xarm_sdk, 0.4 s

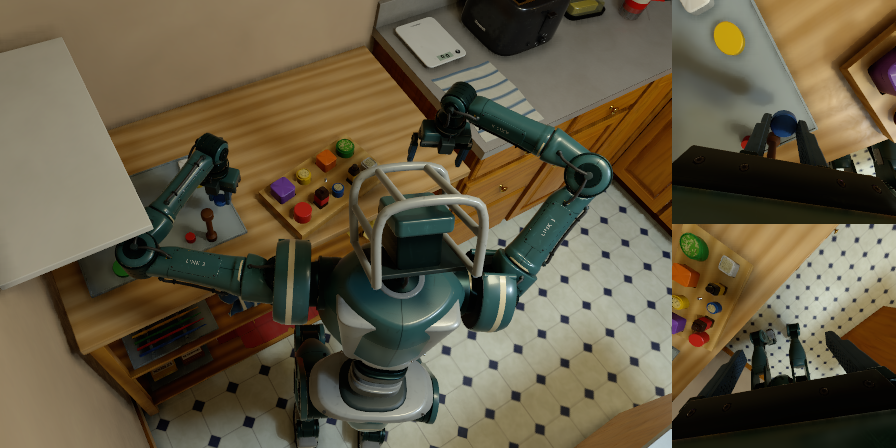R 386 -123 291, 1 0 -100, 0 -100 0, 110. L 370 416 93, 1 0 -100, -21 -98 0, 35. Base. Camera -431 215 1299, 52 -8 -85, 0 -100 10
right.set_servo_cartesian([386.3, -123.4, 291.4, 179.8, -0.4, 0.0])
right.set_gripper_position(850)
left.set_servo_cartesian([369.9, 415.9, 93.2, -179.9, -0.3, -11.9])
left.set_gripper_position(270)
base.move(0.0, 0.0, 0.0)

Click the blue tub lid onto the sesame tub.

right.set_servo_cartesian([386.5, -123.3, 291.3, 179.8, -0.4, 0.0])
left.set_servo_cartesian([395.6, 319.8, 96.2, -180.2, -0.4, -12.0])
left.set_gripper_position(3)
base.move(0.0, 0.1, 0.0)
